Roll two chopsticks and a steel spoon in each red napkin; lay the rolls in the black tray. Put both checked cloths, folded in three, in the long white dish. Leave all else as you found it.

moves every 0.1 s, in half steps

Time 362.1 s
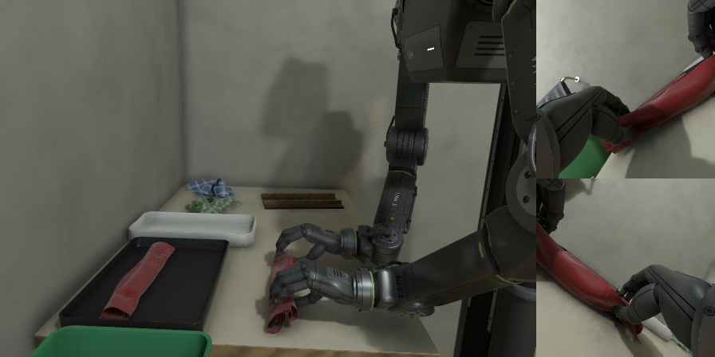C514 R511585433422562504438422507020t512523604i518556605m503556605r490556602l476557592e586534487 L508585393422563507563578498018t512476604i518446605m504446605r490445602l477444592e576523341

R506494501t500495500i500504500m500504500r500504500l501505500 L506494501500500498500t500506500i500494500m500494500r500494500l500494500
R506494501m500502500 L506494501500500498500
R506496501500500498500 L506494501
R506496501
R504496500
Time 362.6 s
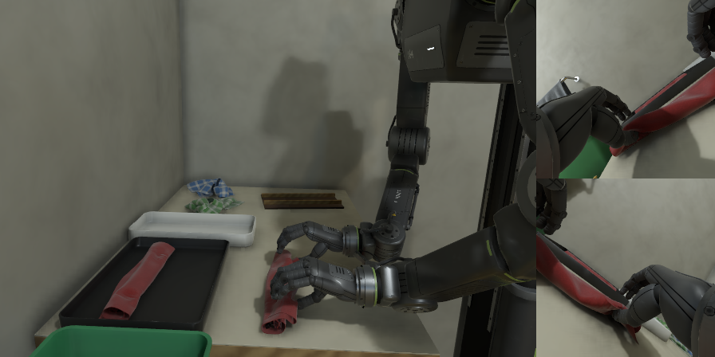C514 R512585433423564504437423507026t512520604i518558605m503559605r490559602l477561592e587534488 L509584393423564507564577498026t512480604i518441605m504441605r490441602l477439592e578523340

hold
hold
hold
R508498501499498496500 L508498499499500496500
R514498500499498492500 L518498498499500492500
R524496499498498486500 L527496497500500486500
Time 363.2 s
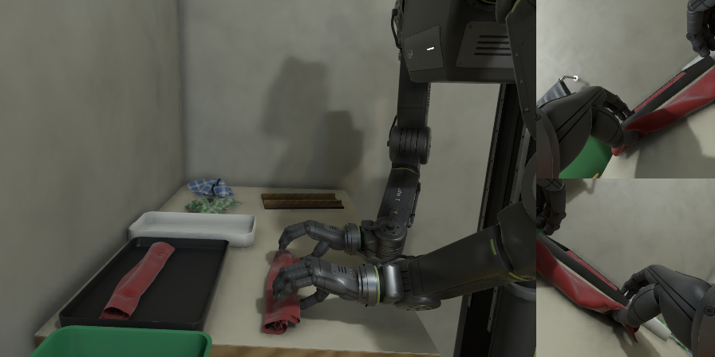C514 R513584433425566503434425507026t512520604i518558605m503559605r490559602l477561592e589534489 L510584393425566507566575498026t512480604i518441605m504441605r490441602l477439592e579522339

R531494498498498482500 L532494498500500482500
R529492497497498477500 L529494495499500476500
R523490497497498473500t500497500i500503500m500503500r500503500l500503500 L523492497497502473500t500503500i500497500m500497500r500497500l500497500
R514488498497500471500t500492500i500508500m500508500r500508500l500508500 L514490498497502471500t500509500i500492500m500492500r500491500l500493500
R510488499498500469500t500486500i500514500m500513500r500512500l500513500 L510488501498502469500t500514500i500487500m500486500r500488500l500486500
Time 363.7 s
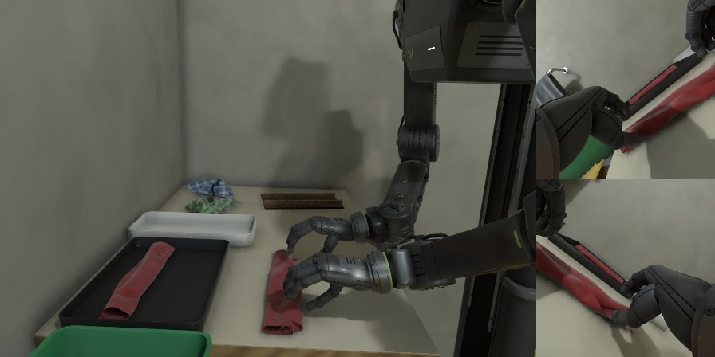C514 R518583432437577501423437507032t512517604i518561605m503562605r490562602l477564592e595533492 L515583392437577507577564497032t512483604i518438605m504438605r490438602l477436592e582518333

R506488501498498469500t500488500i500512500m500512500r500512500l500512499 L506486501498500469500t501512500i500488500r500488500l500490500
R504488500498498469500t500492500 L504486502498500469500
R502488502498498469500 L502486502498502469500
R498488502498500469500 L500488502498502469500
R494488501498500469500 L494488501498502469500t500501500
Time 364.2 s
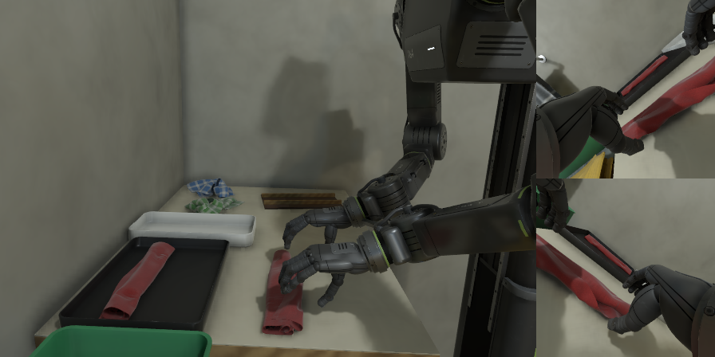C514 R519581432458591499410458508055t512505604i518573605m503573605r490574602l478573592e599532493 L517581392458591506591542495055t513495604i518426605m504427605r489426602l477427592e581514328

R492488501497498471500 L490488503498502469500
R488490503497498471500 L488488503498502469500
R485490504499498472500 L487490504497500471500
R483492504499500472500 L485492504499500474500
R486492502499500476500 L485492504499500476500
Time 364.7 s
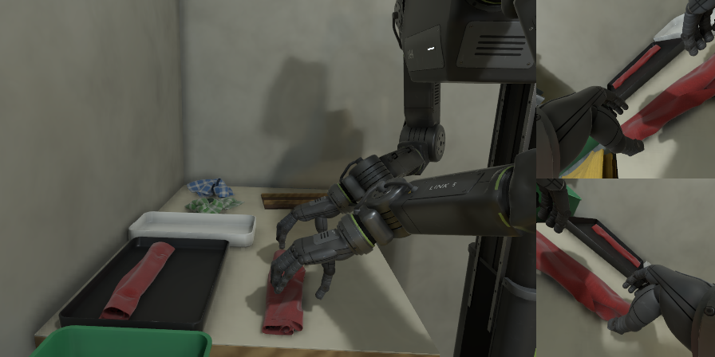C514 R517579432478598498403478507056t512505604i518573605m503573605r490574602l478573592e597533491 L514579392478597505597522494056t513495604i518426605m504427605r489426602l477427592e575511326

R490494503498500480500 L488494503498502480500
R492494501498498486500 L490494503500502486500
R496496501
L500496502500500496500
L502498502
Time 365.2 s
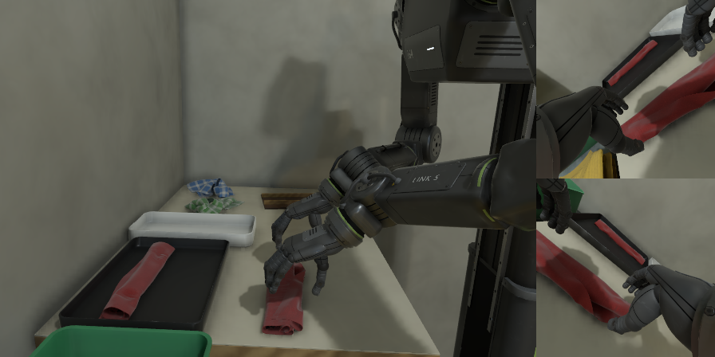C514 R515579432486599497401486507056t512505604i518573605m503573605r490574602l478573592e594533491 L513579393487599505599514494056t513495604i518426605m504427605r489426602l477427592e572510325

hold
hold
R504500502500502496500 L500498496
R508500503501502494500 L501496490
R514500502501504490500 L504492482498500498500
R520500500502504486500 L507488475
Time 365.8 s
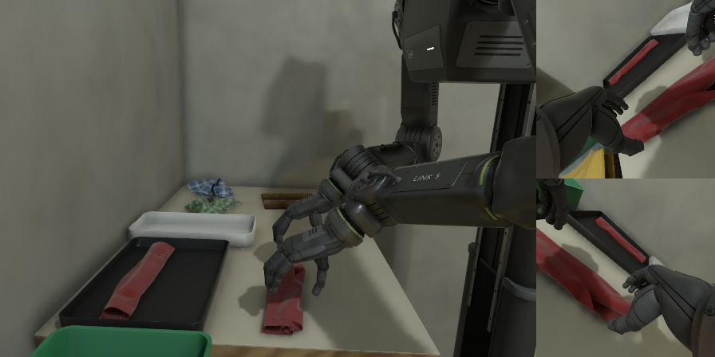C514 R516579432489599497401489508056t512505604i518573605m503573605r490574602l478573592e594533490 L513578391487599504599513494056t513495604i518426605m504427605r489426602l477427592e572509324

R524502501502506484500 L508486471e495470475
R526502501502506482500 L506486468500500498500
R526504499500506482500 L506486468
R526508499500506484500 L506486468499500496500
R530514500502506486500e505500493 L506486468
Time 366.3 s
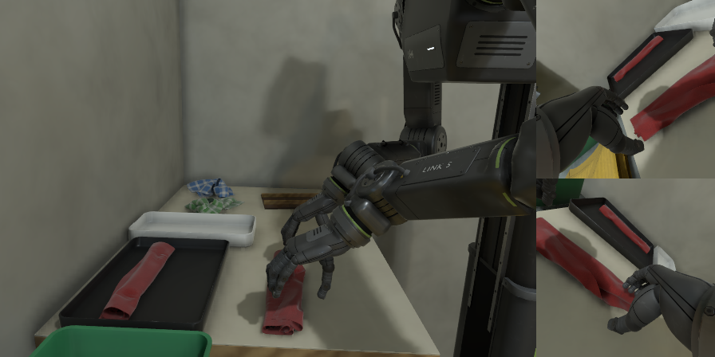C514 R522580432501600499401501512056t512505604i518573605m503573605r490574602l478573592e596533487 L514575384489599504599511494056t513495604i518426605m504427605r489426602l477427592e571502319

R531522498501504488500 L506486468
R529530497501502490500 L506486470500500498500
R521536494 L506488470500500496500
R513532494 L505490474
R509526495 L504492482
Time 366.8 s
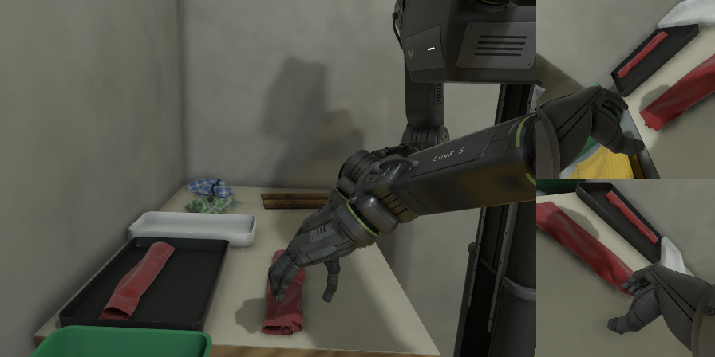C514 R527586431507600499401507514056t512505604i518573605m503573605r490574602l478573592e597533486 L515573377491600504599509493056t513495604i518426605m504427605r489426602l477427592e571496314

R504516499 L503494490
hold
L502498500
hold
hold
R500500498 L502498496
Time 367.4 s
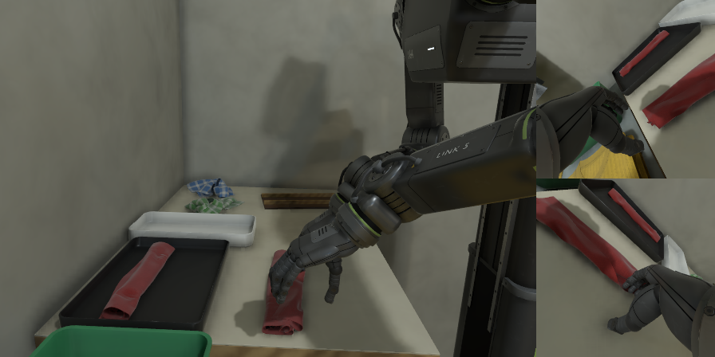C514 R527588431508600499401508514056t512505604i518573605m503573605r490574602l478573592e597533485 L515572376492600504599509493056t513495604i518426605m504427605r489426602l477427592e572494313

R501500492 L503496492
R500498484 L502494484
R501498478 L503494478
R499498472500502502500 L503492472
R498498468 L504492468
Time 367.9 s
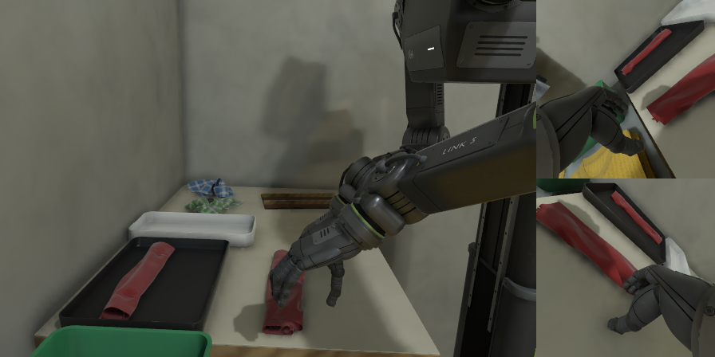C514 R527588427507600499401507514056t512505604i518573605m503573605r490574602l478573592e596533482 L515571372491600504599509493056t513495604i518426605m504427605r489426602l477427592e572491311

R498498466 L506492466
R498498464 L506492466
R498498464e476502481 L504490466
R498498466e465504490 L504490466
R498498466e456504495 L504490466
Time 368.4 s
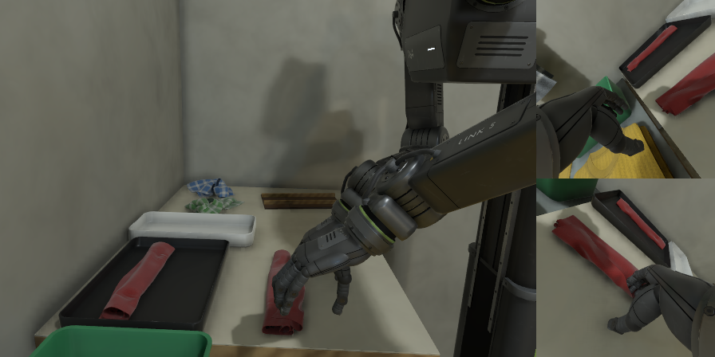C514 R526588420507600499401507515056t512505604i518573605m503573605r490574602l478573592e592533477 L516570365491600504599509493056t513495604i518426605m504427605r489426602l477427592e572483308

R498498466e454502494 L504490466
R498498466e455500492 L504490466
R498498466e457498491 L504490464
R500498468e463498487 L504492466
R499498472e469498486 L504492470
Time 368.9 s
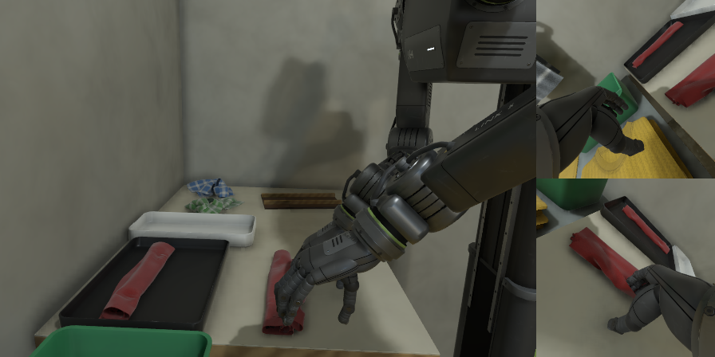C514 R526588412507600499401507515056t512505604i518573605m503573605r490574602l478573592e583534475 L517568357492600504599509494056t513495604i518426605m504427605r489426602l477427592e572476306

R501498478e473498489 L503494478
R500498484e477498491 L504494484
R501498490 L503496492
R500498496
hold
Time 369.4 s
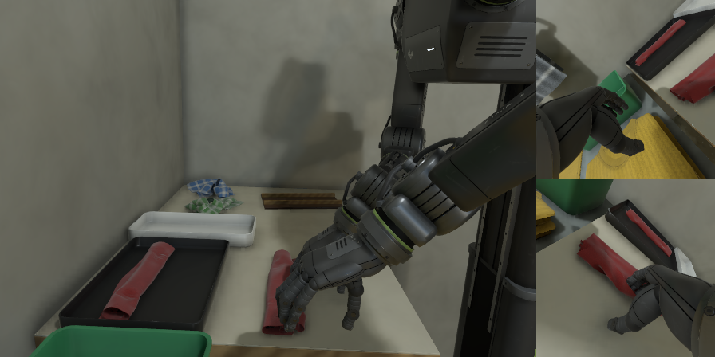C514 R525587407507600499401507515056t512505604i518573605m503573605r490574602l478573592e579533473 L517567353492600504599509493056t513495604i518426605m504427605r489426602l477427592e572472305

L502498500
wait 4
R502500500498496500500 L502498500
R502500498498494500500e485498508 L502496496
R501498494496490501500e478498513 L503496492500498500500
R499498490496488501500e472498515 L503494488
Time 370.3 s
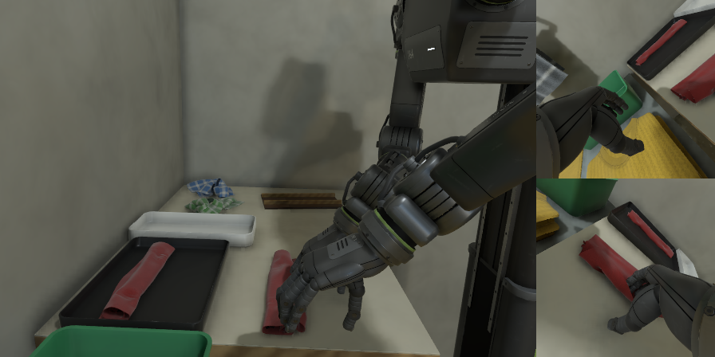C514 R526588407507600498401507512056t512505604i518573605m503573605r490574602l478573592e577533475 L517567352492600504599509494056t513495604i518426605m504427605r489426602l477427592e572471305

R500498486494482501500e468498516 L504492484500496502500
R500500484494480501500e472498515 L504490482500496502500
R500500482494476501500 L504490480500496502500
R500498480492476501500 L505490478500494502500
R501498478492476499500 L505490476
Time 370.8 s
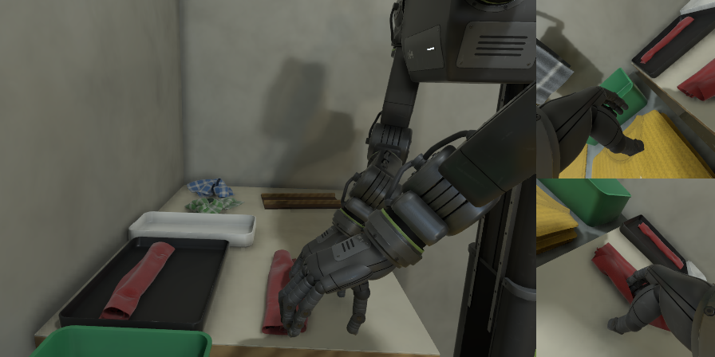C514 R525588403506600496400506498056t512505604i518573605m503573605r490574602l478573592e572533478 L518566348491599504599510496056t513495604i518426605m504427605r489426602l477427592e572467304

R499498478492476499500 L505490476500494502500
R499500476492476501500 L505490476
R499500476492474501500 L505490478498496502500
R499500476492474501500e469494506 L505490478498496502500
R499498478492476499500e465492506 L505490478500494502500
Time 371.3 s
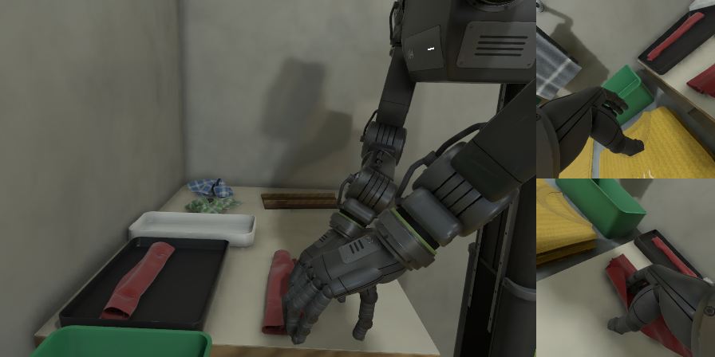C514 R525588397507599491403505478056t512505604i518573605m503573605r490574602l478573592e568532479 L518564343489599503599511500056t513495604i518426605m504427605r489426602l477427592e572463304

R498498480492476499500e467492504 L505490478500494502500
R498498480492476497500e473494503 L505490476500494502500
R499498478494476497500 L507490479500496502500
R497498473494476497500 L505490478500496502500
R500498464494480497500e466488482 L505490478500496502500
